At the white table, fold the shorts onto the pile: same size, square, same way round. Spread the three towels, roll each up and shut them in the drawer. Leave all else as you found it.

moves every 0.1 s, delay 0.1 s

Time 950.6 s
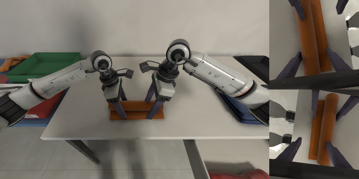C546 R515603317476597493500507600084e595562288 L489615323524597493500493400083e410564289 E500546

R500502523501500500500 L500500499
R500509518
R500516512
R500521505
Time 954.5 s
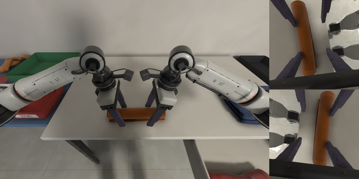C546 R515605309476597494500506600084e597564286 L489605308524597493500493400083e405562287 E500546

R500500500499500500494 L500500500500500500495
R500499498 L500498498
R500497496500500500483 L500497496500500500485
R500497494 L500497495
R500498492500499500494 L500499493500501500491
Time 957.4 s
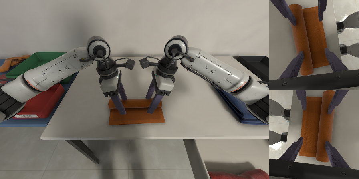C546 R517603324478597493500508600075e592560290 L489603322522597492500492400073e412558291 E500546

R500509519 L500508520
R500514513 L500514513
R500519506 L500520506
R500522502 L500522502
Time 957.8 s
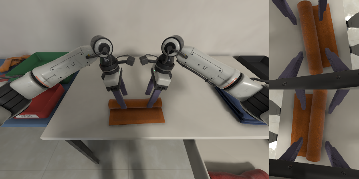C546 R517607331478597492500508600075e589560291 L489607329522597493501493400076e414559292 E500546

R500519500 L500519500
R500513499 L500513499
R500507499 L500506499
L500502500
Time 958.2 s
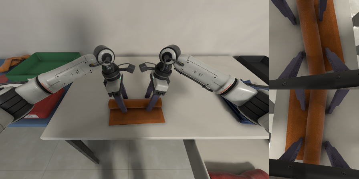C546 R517615331478597493500507600075e589564290 L489615330522597493501493400076e414562291 E500546

hold
hold
R500499500500500500493 L500500499500501500492
R500499500500500500485 L501500499500501500484
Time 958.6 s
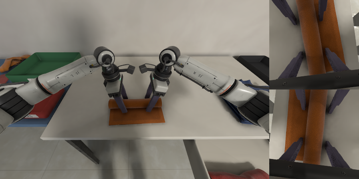C546 R517615331478597493500507600075e589564290 L489615330522597493501493400076e414562291 E500546

L501500500
R500500501
hold
hold
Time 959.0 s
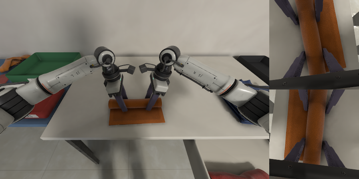C546 R517615332478597493500507600060e589564290 L489615330522597493500493400060e414562291 E500546

hold
R500500500500500500492 L500500500500500500492
hold
hold
L500500501
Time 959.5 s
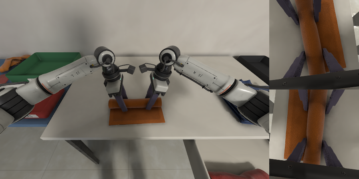C546 R517615332478597493500507600052e589564290 L489615330522597493500493400060e414562291 E500546

hold
L500500500
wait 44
R500500500500500500493 L500500500500500500494
hold
R500500501
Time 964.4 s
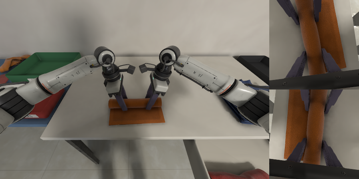C546 R517615332478597493500507600052e589564290 L489615330522597493500493400052e414562291 E500546

L500501501
hold
L500500500
hold
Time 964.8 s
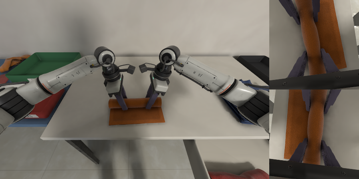C546 R517615332478597493500507600045e589564290 L489615330522597493500493400046e414562291 E500546

hold
R500501500
hold
R500500501 L500501501
R500500503 L500501504
R500500506 L500500507
R500500509 L500500510
R500500511 L500500512
